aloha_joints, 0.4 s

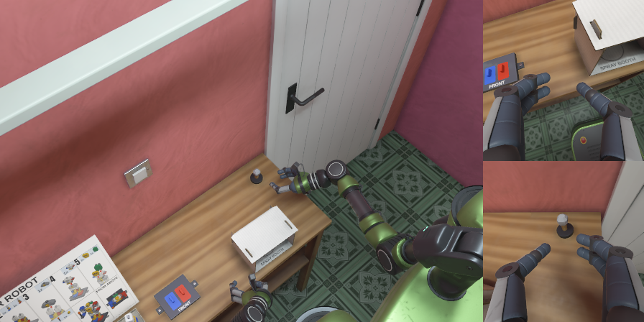R joints 12 12 78 68 -77 33, 679 -183 863, 78 28 -56, 28 -95 -9, 40, tips 0 -29 146, 12 28 146, -12 28 146. L joints 7 -26 126 47 -82 46, 429 156 878, 70 -11 -71, -31 -94 -16, 40, tips 0 29 145, 12 -28 147, -12 -28 146. Torso joints 639. Base. Camera 9 460 2400, 44 -32 -84, -59 -81 -1
[0.116, -0.452, 2.192, 0.812, -1.425, 0.799, 0.32, 0.000, 0.029, 0.145, 0.012, -0.028, 0.147, -0.012, -0.028, 0.146, 0.207, 0.201, 1.367, 1.179, -1.335, 0.576, 0.31, 0.000, -0.029, 0.146, 0.012, 0.028, 0.146, -0.012, 0.028, 0.146, 0.639, 0.000, 0.000, 0.000]

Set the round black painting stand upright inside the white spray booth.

[0.118, -0.450, 2.193, 0.809, -1.427, 0.802, 0.32, 0.000, 0.030, 0.146, 0.012, -0.028, 0.147, -0.012, -0.028, 0.146, 0.181, 0.247, 1.208, 1.223, -1.233, 0.335, 0.32, 0.000, -0.029, 0.146, 0.012, 0.027, 0.146, -0.012, 0.028, 0.146, 0.639, 0.000, 0.000, 0.000]
